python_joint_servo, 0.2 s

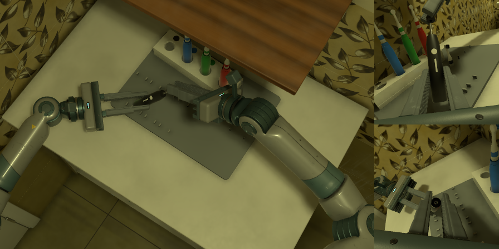R joints 62 45 -57 101 82 -44 -155, 739 -108 1000, 50 73 -47, 52 -68 -51, 18. L joints 51 23 -51 67 -52 51 -93, 746 -20 898, 17 -98 -12, -97 -14 -20, 26. Torso joints 664. Base. Camera 234 -137 2109, 34 0 -94, -1 -100 0
right.servo_j([1.090, 0.780, -1.000, 1.768, 1.425, -0.763, -2.702])
right.gripper.move(0.018)
left.servo_j([0.886, 0.402, -0.891, 1.172, -0.902, 0.883, -1.616])
left.gripper.move(0.026)
torso.move(0.664)
base.move(0.000, 0.000, 0.000)

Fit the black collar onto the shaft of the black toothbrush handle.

right.servo_j([1.083, 0.765, -1.007, 1.761, 1.404, -0.754, -2.694])
right.gripper.move(0.000)
left.servo_j([0.885, 0.402, -0.891, 1.172, -0.901, 0.884, -1.616])
left.gripper.move(0.000)
